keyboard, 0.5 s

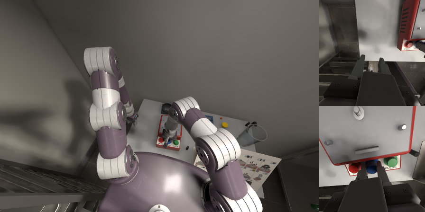R 68 864 320, 0 100 0, 98 0 -18, 29. L -180 714 384, 0 100 0, 91 0 -43, 39. Base. Camera 965, 0 81 59, 100 0 0

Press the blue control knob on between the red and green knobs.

R> d1 f10 x29
